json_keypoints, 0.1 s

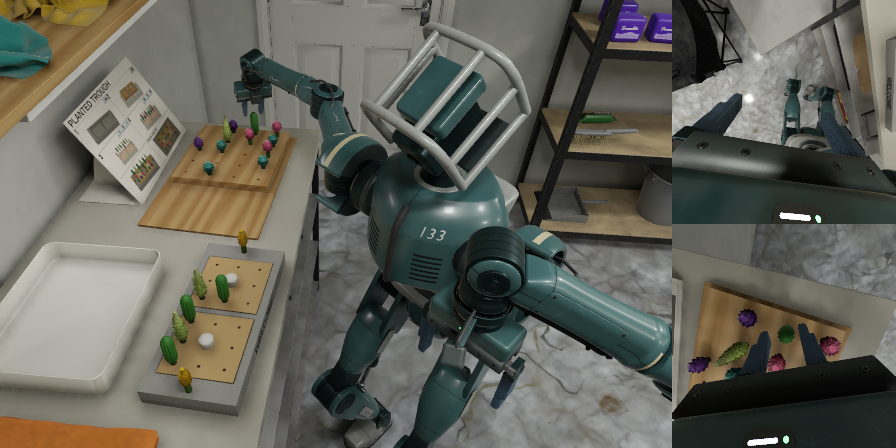R -148 -845 122, -13 -31 -94, -92 39 0, 40. L 320 260 352, 0 0 -100, 0 -100 0, 110. Base. Camera 727 416 960, -54 -53 -66, -71 70 2
{"right": {"points": [-132.0, -807.1, 235.0, -120.6, -856.5, 122.1, -175.6, -833.1, 122.2]}, "left": {"points": [319.5, 259.7, 471.8, 319.6, 194.6, 351.9, 319.6, 324.6, 351.8]}, "base": [0.0, 0.0, 0.000]}

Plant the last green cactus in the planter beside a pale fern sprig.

{"right": {"points": [-131.9, -806.5, 204.5, -120.5, -856.4, 91.9, -175.5, -833.0, 91.8]}, "left": {"points": [319.5, 259.5, 472.1, 319.6, 194.5, 352.2, 319.6, 324.5, 352.1]}, "base": [0.1, 0.0, 0.000]}
